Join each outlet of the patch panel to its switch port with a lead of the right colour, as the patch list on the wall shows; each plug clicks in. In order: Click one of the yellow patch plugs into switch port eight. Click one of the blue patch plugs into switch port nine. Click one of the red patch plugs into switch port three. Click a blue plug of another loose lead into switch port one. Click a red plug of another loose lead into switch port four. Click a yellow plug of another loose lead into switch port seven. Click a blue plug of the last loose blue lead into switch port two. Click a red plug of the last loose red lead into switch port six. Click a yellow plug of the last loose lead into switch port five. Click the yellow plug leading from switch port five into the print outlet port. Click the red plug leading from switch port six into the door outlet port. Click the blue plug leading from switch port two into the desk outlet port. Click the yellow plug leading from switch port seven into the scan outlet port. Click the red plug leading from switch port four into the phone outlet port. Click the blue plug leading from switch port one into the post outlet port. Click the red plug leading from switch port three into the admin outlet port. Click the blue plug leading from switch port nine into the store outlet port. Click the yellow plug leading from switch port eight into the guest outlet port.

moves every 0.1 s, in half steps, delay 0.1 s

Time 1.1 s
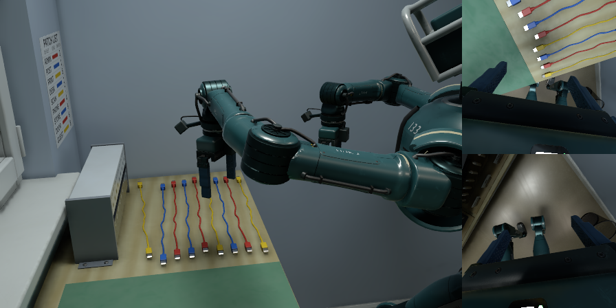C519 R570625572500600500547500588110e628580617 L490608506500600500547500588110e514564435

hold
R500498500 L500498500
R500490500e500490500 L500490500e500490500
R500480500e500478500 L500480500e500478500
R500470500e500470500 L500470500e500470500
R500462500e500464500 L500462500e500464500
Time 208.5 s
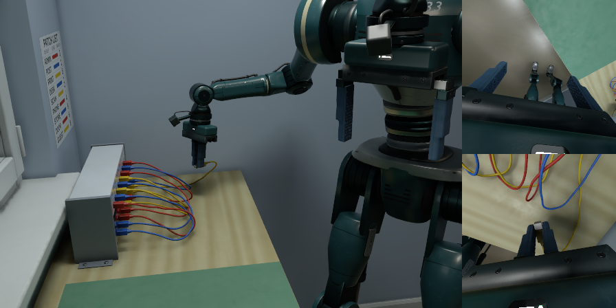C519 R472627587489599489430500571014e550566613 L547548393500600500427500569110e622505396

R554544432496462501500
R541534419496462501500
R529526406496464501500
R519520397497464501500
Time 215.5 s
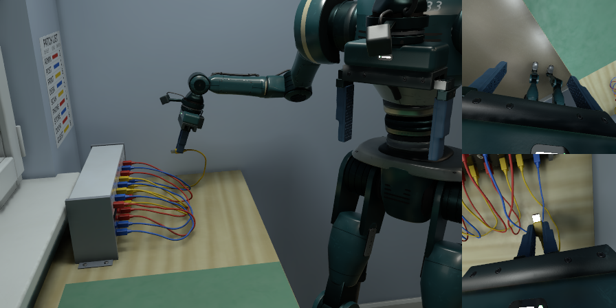C519 R453615598466594493483501599014e547571609 L547548392500600500427500569110e622505396

R398504496
R403516493
R425526495
R453528496
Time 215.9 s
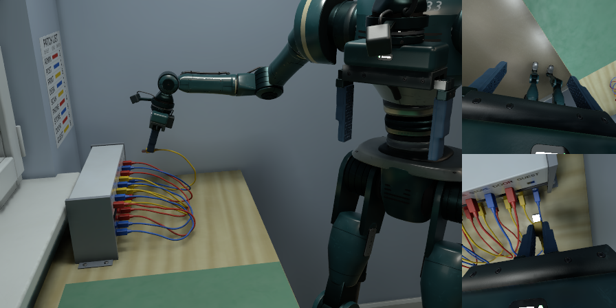C519 R433614598466594494487501599014e525567605 L547548392500600500427500569110e622505396

R478520496
hold
R500502500
hold
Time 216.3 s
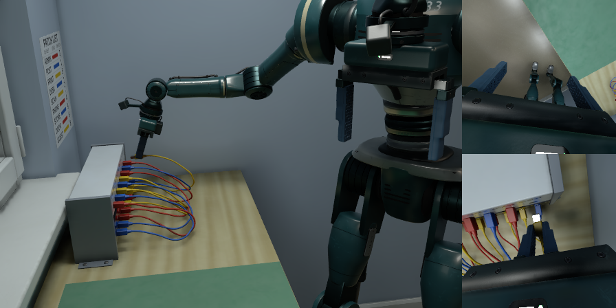C519 R424618597465594495487501599014e519567602 L547548392500600500427500569110e622505396

hold
R492504497
R484506497
R480502497
R482500498502500501500
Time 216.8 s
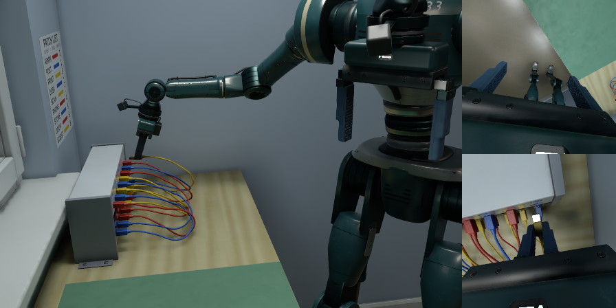C519 R423619597465594495487501599014e517566601 L547548393500600500427500569110e622505396

R482500498
R482502498
R480502497
R479500495
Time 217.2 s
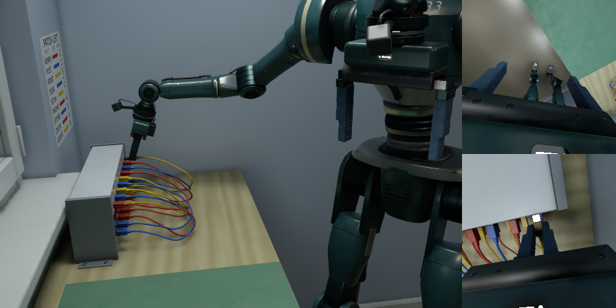C519 R419619597465594495487500599014e513565599 L547548392500600500427500569110e622505396

R479502495
R476502496
R478502496
hold
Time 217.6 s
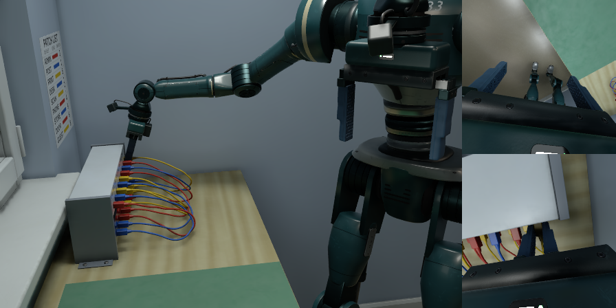C519 R416619596466594496487500599014e509564597 L547548393499600500427500569110e622505396

hold
R484502497
R492502497
R503502499
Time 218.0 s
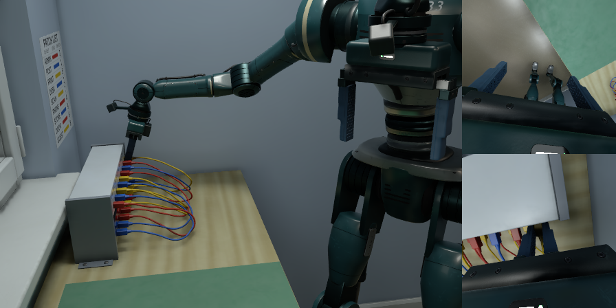C519 R416619596467594496487500599014e509564597 L548548392499600500427500569110e622505396

R503500499
R503500499
hold
hold
R503500499498498499510
